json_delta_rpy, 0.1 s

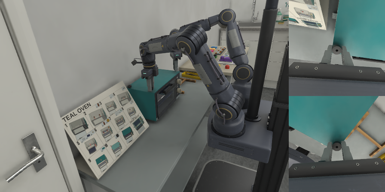R 481 -176 198, 0 0 -100, 62 -79 0, 23. L 480 164 198, 0 -1 -100, 8 -100 1, 23. Base. Camera -62 1040 667, 50 -74 -45, -85 -52 -9

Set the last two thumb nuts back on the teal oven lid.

{"right": {"position": {"x": 0.1, "y": -0.1, "z": -1.9}, "grip": 0.00}, "left": {"position": {"x": -0.1, "y": 0.0, "z": -1.6}, "grip": 0.00}}
